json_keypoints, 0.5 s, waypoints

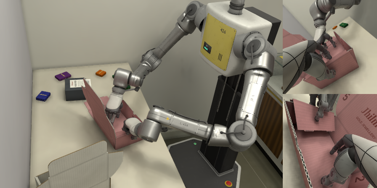R 622 -49 18, 2 -1 -100, 72 70 1, 49, tips 11 5 134, 16 93 135, 7 47 78, -11 44 70. L 604 115 60, 2 -28 -96, -9 95 -28, 13, tips 17 -39 134, 25 -89 132, 7 -47 80, -11 -43 71. Base. Camera 1066 1034 1037, -39 -72 -58, -90 43 7
{"right": {"points": [620.0, -48.1, 137.8, 597.3, -72.9, 17.6, 646.7, -25.0, 18.1], "thumb": [11.1, 5.0, 133.8], "index": [15.8, 92.8, 135.2], "middle": [7.0, 47.2, 78.0], "ring": [-10.8, 43.6, 69.8]}, "left": {"points": [601.7, 148.5, 175.1, 602.7, 130.3, 55.4, 605.8, 98.9, 64.7], "thumb": [16.6, -38.9, 134.1], "index": [25.2, -89.3, 132.5], "middle": [7.1, -46.7, 80.2], "ring": [-11.0, -43.5, 71.3]}, "base": [0.0, 0.0, 0.000]}

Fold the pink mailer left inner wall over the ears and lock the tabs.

{"right": {"points": [619.0, -49.2, 122.8, 594.2, -74.8, 2.7, 645.7, -25.2, 2.8], "thumb": [11.2, 5.2, 134.4], "index": [16.0, 96.2, 136.1], "middle": [7.0, 47.2, 77.5], "ring": [-10.8, 43.3, 69.0]}, "left": {"points": [602.7, 148.5, 173.5, 603.9, 124.3, 55.5, 605.7, 105.2, 61.1], "thumb": [18.8, -50.8, 129.1], "index": [33.2, -77.6, 136.3], "middle": [7.1, -46.7, 80.3], "ring": [-11.0, -43.4, 71.3]}}
